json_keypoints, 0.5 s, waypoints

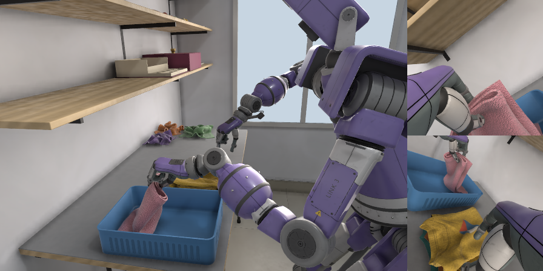R 402 -268 163, 11 8 -99, 81 57 14, 28, tips 15 17 124, 15 77 125, 6 44 74, -10 40 66. L 588 79 174, 61 1 -79, -79 -2 -61, 0, tips 16 -37 124, 16 -56 124, 7 -45 63, -10 -43 56. Base. Camera 291 750 569, 19 -93 -32, -98 -19 -3
{"right": {"points": [389.0, -277.2, 281.7, 383.1, -281.4, 159.6, 421.7, -254.0, 166.1], "thumb": [15.0, 17.3, 124.3], "index": [14.9, 76.5, 125.3], "middle": [6.3, 43.5, 74.3], "ring": [-10.1, 39.9, 66.2]}, "left": {"points": [515.1, 77.2, 269.1, 580.2, 78.7, 167.8, 596.1, 79.2, 180.0], "thumb": [15.9, -36.5, 123.6], "index": [16.3, -55.6, 124.2], "middle": [6.6, -44.8, 62.9], "ring": [-10.0, -42.7, 56.0]}, "base": [0.0, 0.0, 0.000]}

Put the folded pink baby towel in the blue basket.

{"right": {"points": [389.1, -277.3, 281.6, 383.3, -281.3, 159.5, 421.6, -254.2, 166.0], "thumb": [15.1, 17.2, 124.3], "index": [14.4, 76.0, 125.4], "middle": [6.3, 43.6, 74.6], "ring": [-10.1, 39.7, 65.7]}, "left": {"points": [443.1, 75.6, 199.1, 489.5, 76.7, 88.0, 507.2, 77.1, 97.2], "thumb": [17.2, -53.7, 117.2], "index": [19.2, -40.4, 118.1], "middle": [6.6, -44.7, 62.7], "ring": [-9.9, -42.2, 56.0]}, "base": [-0.1, -0.1, 0.000]}
